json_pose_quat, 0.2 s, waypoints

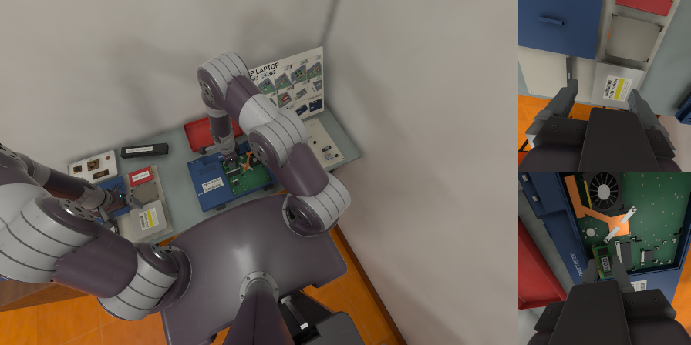R 413 -70 69, 0 -1 -100, -100 0 0, 29. L 361 363 101, 0 -1 -100, 0 -100 1, 94. Base. Camera -3 -21 865, 37 -16 -91, -40 -92 0
{"right": {"position": [0.413, -0.070, 0.069], "rotation": [0.003, 0.706, -0.708, 0.002], "gripper": 0.029}, "left": {"position": [0.361, 0.363, 0.101], "rotation": [0.004, 1.000, 0.000, -0.001], "gripper": 0.094}, "base": [0.000, 0.000, 0.000]}

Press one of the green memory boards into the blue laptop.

{"right": {"position": [0.415, -0.066, 0.066], "rotation": [0.000, 0.706, -0.708, 0.000], "gripper": 0.027}}
